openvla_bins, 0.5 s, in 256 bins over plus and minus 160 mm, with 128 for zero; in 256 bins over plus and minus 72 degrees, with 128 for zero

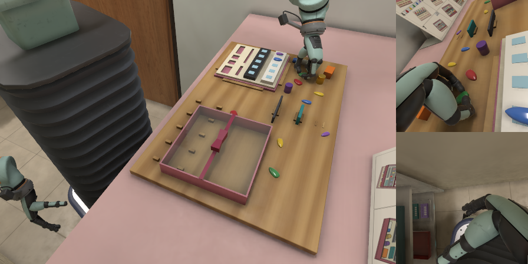R -410 250 738, 89 33 31, -42 85 33, 81, tips 13 -10 103, 18 89 104, 3 90 105. L 304 -164 737, -16 70 70, -31 -71 64, 4, tips 15 -27 90, 15 -49 91, 5 -38 53. Base. Camera 1255, -2 -67 -74

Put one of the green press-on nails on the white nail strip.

128 128 128 128 128 128 255 128 128 128 128 128 128 128 128 128 128 127 127 128 128 128 1 127 132 130 127 124 131 128 128 128 128 128 128
